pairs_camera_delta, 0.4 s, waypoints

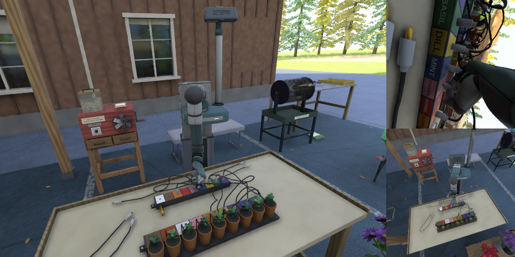R -6 315 1006, -58 75 -33, 69 23 -68, 1, tips 16 36 106, 18 58 110, 7 46 62. Base. Camera 712, -5 -93 -37

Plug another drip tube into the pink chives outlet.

position x=+2 y=+16 z=+14 rotation rx=+0.4 ry=-0.6 rz=+0.2 grip=-1 thumb thumb_x=+5 thumb_y=+23 thumb_z=-16 index index_x=+6 index_y=-24 index_z=-18 middle middle_x=+0 middle_y=+0 middle_z=+0 | base forward=+0 left=+0 turn_left=+0.0
